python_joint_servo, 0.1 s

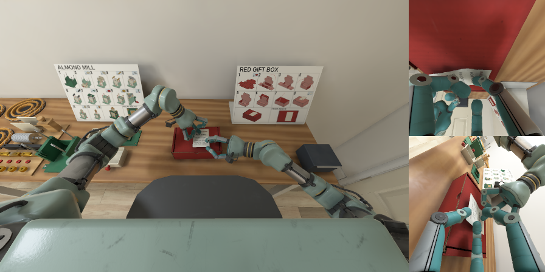R joints 15 41 -41 122 82 -38 34, 407 -24 111, 35 89 -28, 83 -15 53, 24, tips 0 -20 147, 17 10 147, -17 10 147. L joints 51 26 -54 99 -138 100 59, 491 26 87, 1 -50 -86, 85 46 -25, 11, tips 0 -1 146, 17 -10 108, -17 -9 108. Torso joints 412. Base. Head 0 55. Camera 95 0 617, 57 0 -82, 0 -100 0
right.servo_j([0.266, 0.715, -0.721, 2.135, 1.434, -0.662, 0.598])
right.gripper.move(0.024)
right.move_thumb(0.000, -0.020, 0.147)
right.move_index(0.017, 0.010, 0.147)
right.move_middle(-0.017, 0.010, 0.147)
left.servo_j([0.894, 0.449, -0.942, 1.726, -2.416, 1.742, 1.027])
left.gripper.move(0.011)
left.move_thumb(0.000, -0.001, 0.146)
left.move_index(0.017, -0.010, 0.108)
left.move_middle(-0.017, -0.009, 0.108)
torso.move(0.412)
base.move(0.000, 0.000, 0.000)
head.move(-0.002, 0.961)

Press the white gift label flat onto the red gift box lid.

right.servo_j([0.236, 0.837, -0.673, 2.140, 1.643, -0.618, 0.424])
right.move_middle(-0.017, 0.011, 0.147)
left.servo_j([0.914, 0.452, -0.943, 1.742, -2.417, 1.765, 1.041])
left.gripper.move(0.021)
left.move_thumb(0.000, 0.017, 0.154)
left.move_index(0.016, -0.010, 0.109)
left.move_middle(-0.016, -0.009, 0.108)
